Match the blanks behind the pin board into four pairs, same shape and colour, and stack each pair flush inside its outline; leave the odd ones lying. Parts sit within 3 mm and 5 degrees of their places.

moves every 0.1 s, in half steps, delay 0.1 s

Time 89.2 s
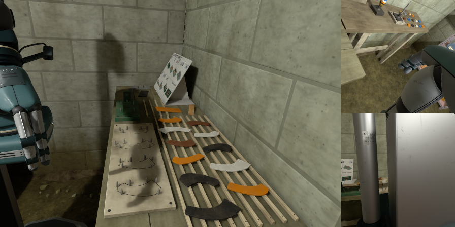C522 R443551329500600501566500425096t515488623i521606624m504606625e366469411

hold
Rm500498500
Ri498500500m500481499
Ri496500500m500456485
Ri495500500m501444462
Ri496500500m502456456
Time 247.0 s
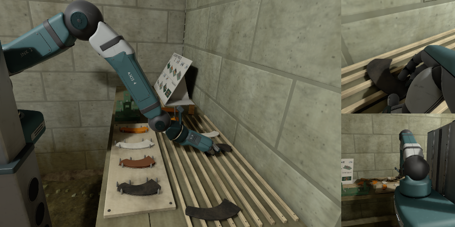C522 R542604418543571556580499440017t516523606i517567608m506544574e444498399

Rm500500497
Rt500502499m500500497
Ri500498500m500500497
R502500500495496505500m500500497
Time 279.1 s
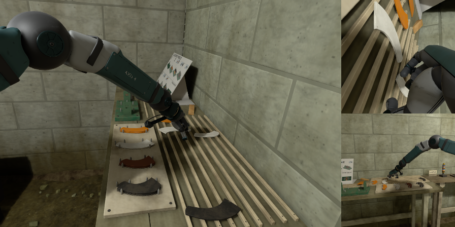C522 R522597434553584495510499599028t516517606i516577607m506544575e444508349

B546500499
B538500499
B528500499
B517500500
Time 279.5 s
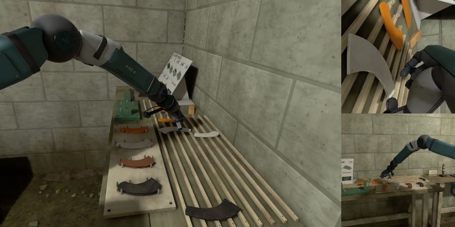C522 R518597453553584495510499599028t516517606i516577607m506544575e440508369

hold
hold
hold
R500500502
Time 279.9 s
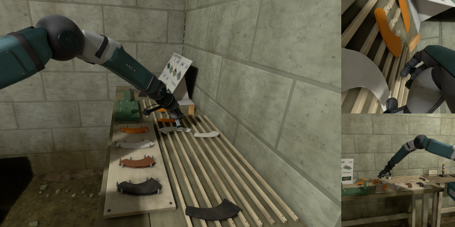C522 R518597457553584495511499599028t516517606i516577607m506544575e439508373

hold
hold
R500502500
R501518496
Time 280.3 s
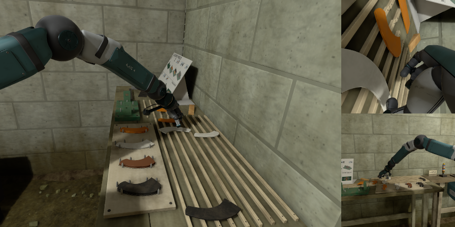C522 R518597457553584495510499599028t516517606i516577607m506544575e439508373

R502534492500500498500
R501536494
R499526498
hold
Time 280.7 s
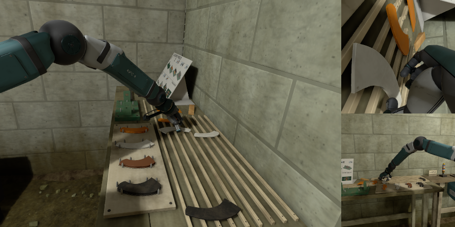C522 R518603456554584495510499599028t516517606i516577607m506544575e440510373

hold
R500500500
hold
hold
hold
R500500498
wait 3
Rt501505500i501495500
hold
hold
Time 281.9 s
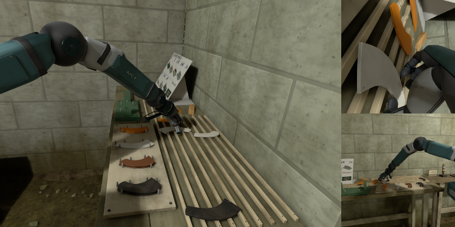C522 R518604456554584495510499599027t516518606i516576607m506544575e440511374

Ri500495500
Rt500502500i500495500
Rt500499500
Rt500500499m500500499
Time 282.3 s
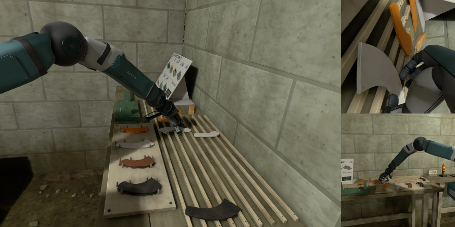C522 R518604456554584495510499599019t517522607i517570607m506544575e440511374

Rt500501499i500498499m500500497
Ri500498500
Rm500500497
R502498500500502502500t500502500m500500497
R502500500500506508500i500498500m500500497
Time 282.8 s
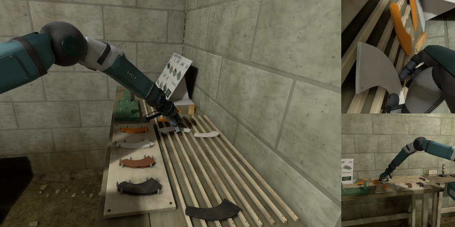C522 R518604456554584495511499599017t517523606i517567607m506544571e440511374

R504500499501512513500
R504500499504516517500i500497499
R504500499505520522500t500502500m500500499
R504500501507524524500
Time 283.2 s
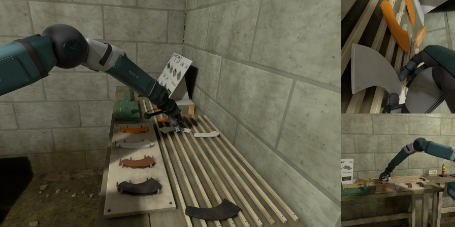C522 R518604456545589492520499598016t517524606i517567608m506544569e441512374

R506502501507526524500
R506502499507526522500
R506502499507526520500
R504502499508524518500
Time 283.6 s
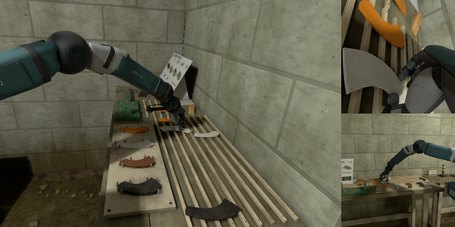C522 R519604456527596490537499593016t517525607i517567608m506544568e442516374

R504502501507520514500
R504502501506514510500
R502502499502510507500
R502502499501504502500
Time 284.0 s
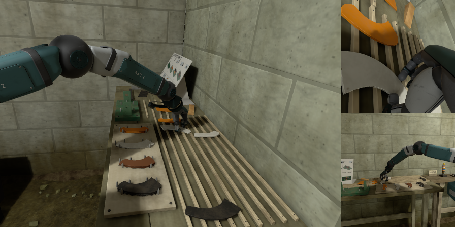C522 R519604456517598492549499587016t517525607i517567608m506544568e443518374

hold
R500502500
R500502500500500500500t500502499m500500499
Rt500501500i500498500
R500500500t500499500i500499500m500500501
R500494500t500498500i500502500m500500501
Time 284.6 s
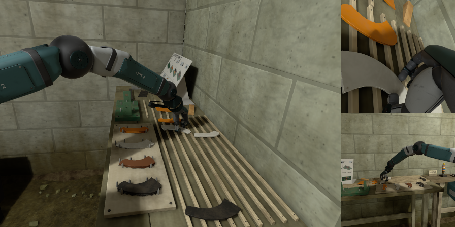C522 R519604456516598492550499587016t517525607i517567608m506544567e444518374

R500482500t499495501i499505500
R500470500t499496500i499506500m500500501
R500460500m500500503
R500466500m500500504
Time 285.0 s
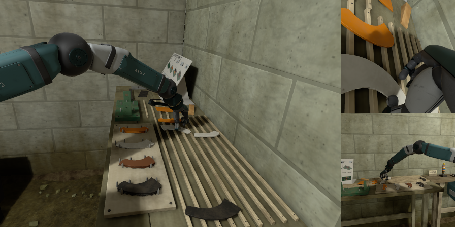C522 R519601456516598492550499587022t516521607i517571608m506544568e443516374

R500482500m500500504
R500496500m500500503
Rt501500500
hold
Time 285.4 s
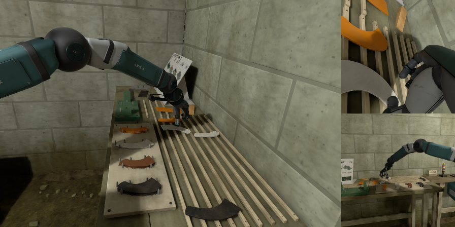C522 R519597456516598492550499587023t516520607i516573608m506543573e443514373

Rt501500501i500501502
Rt501496508i499508510
Rt501485515i498520516
Rt499474516i499526514
Rt500474509i500520507
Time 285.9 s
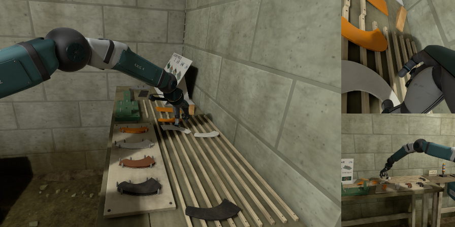C522 R519597456516598492550499587039t518512618i515587621m506543574e443514373

Rt500482502
Rt499491498i501505499
Rt498496499
hold
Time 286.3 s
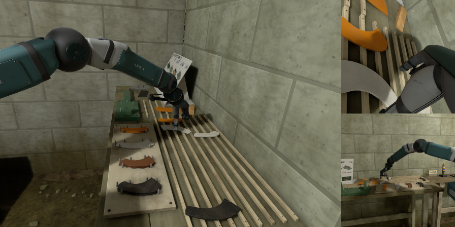C522 R519597456516598492550499587070t517489623i515604624m506543574e443514373

hold
hold
R502494484500500498500t500512501i500489501
R506488466499498496500t500513501
R510488441498498491500t500512501i500487501
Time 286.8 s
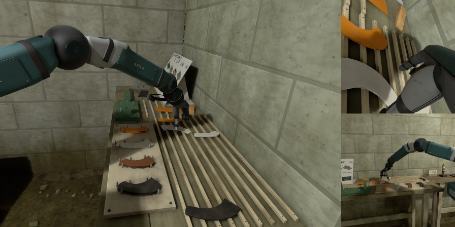C522 R519596454517598492550499587065t515492624i516599625m506543574e443513372

R513494421496498489500t500508500i500487500
R516498399495498486500t500506498i500487500
R520498383494498484500t500509499i500488500
R521498378492498484500t500511500i500490500
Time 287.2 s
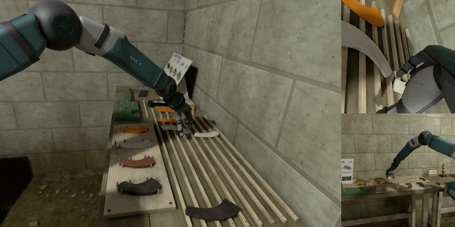C522 R523595437525596490548496588044t516504624i516583625m506543574e442501365

R522498376492498484500t500512500i500495500
R522500376492500484500t500510500i500496500
R522500374490500483500t500508500i500491499
R524500374489502485500t500501500i500498500
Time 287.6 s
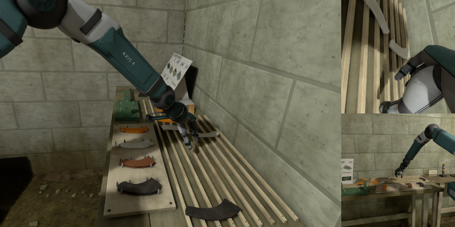C522 R527594411537592485547495588028t515517624i516576625m506543574e442491354

R524500374489502485500t500505499i500494499
R524500376487504485500t499500500i500503500
R523498378487504485500
R520500390487504487500t500499501
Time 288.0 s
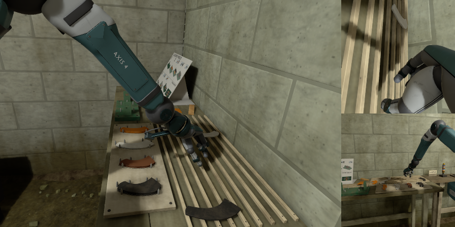C522 R532594386547585477548497588022t515520624i516572625m506543574e442485344

R518500406488504489500
R515500428492504492500
R511500447493504494500
R507498471
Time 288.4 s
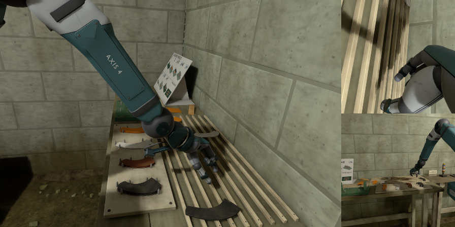C522 R536594368553580471550499587024t515519625i516574625m506544574e443483337

R503500486
hold
hold
hold
B505500500
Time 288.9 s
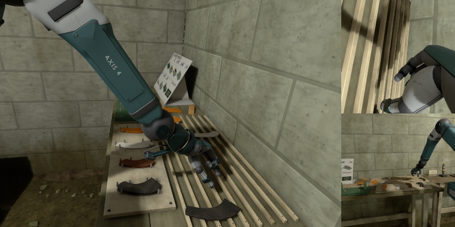C522 R536594366553579469551499586024t515520625i516574625m506544574e443482335

B515500500
B526500500
B536500499
B545500499
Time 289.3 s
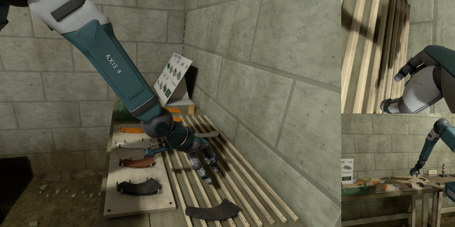C522 R535594371553579469551499586024t515520625i516574625m506544574e442482341

B554500499
B561500500
B566500500
B569500500
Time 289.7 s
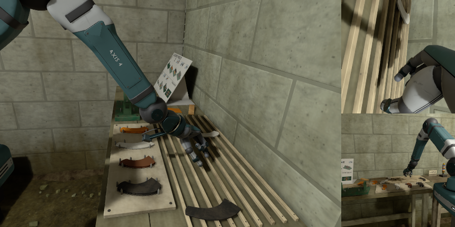C522 R531594392553579469551499586024t515520625i516574625m506544574e438482362

B570500500
B570500500
B569500500
B565500500
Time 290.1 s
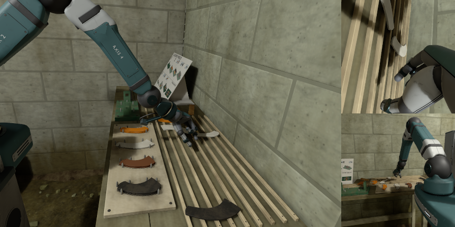C522 R525594420553579469551499586024t515520625i516574625m506543574e432482390

B560500500
B554500500
B546500499
B536500500
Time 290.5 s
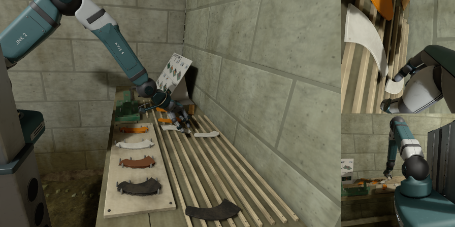C522 R520594445553579469551499586024t515520625i516574625m506544574e427482415

B525500500
B515500500
hold
hold
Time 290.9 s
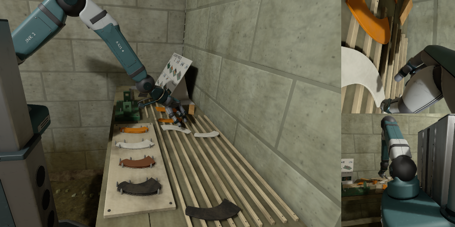C522 R518594456553579469551500586024t515520625i516574625m506544574e425482426

hold
hold
hold
hold
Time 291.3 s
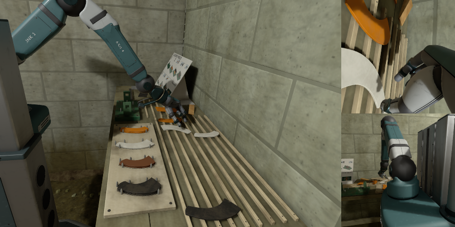C522 R518594456553579469551499586024t515520625i516574625m506544574e425482426

R498512500
R496524501
R495534503
R496536501500500500500
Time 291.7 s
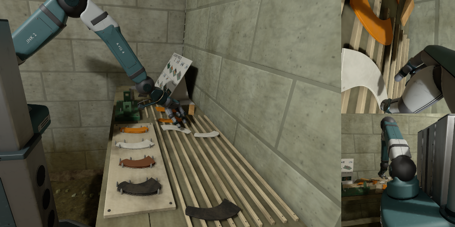C522 R517596457553579469551499586024t515520625i516574625m506544574e426484427

R498528501
R498516500
R500506500
hold
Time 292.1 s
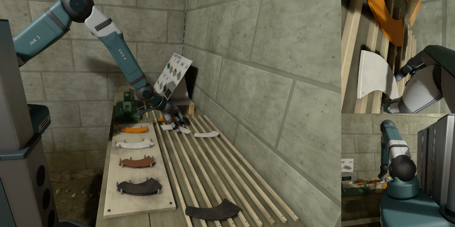C522 R517602457553579469551499586024t515520625i516574625m506544574e428487428

hold
Rt500499499
Rt500507499i500497500
Rt500506500
Rt500504500i500497500
Rt500503500i499497500
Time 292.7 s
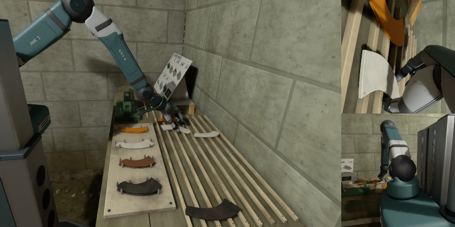C522 R517602457553579469551499586019t515524624i516572625m506543574e428487428

Rt500504500
Ri500496500
Rt500509498i501492498m500500499
Rt502518494i503481495m500500497
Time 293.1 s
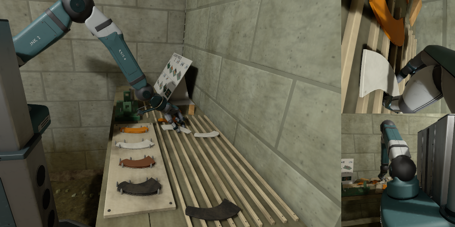C522 R517602457553579469551499586016t515526625i515571625m506543574e428487428

Rt503527490i504473491
R500490500m500500497
R498478501t502526491i503473491m500500497
R495460505503502503500m500500497
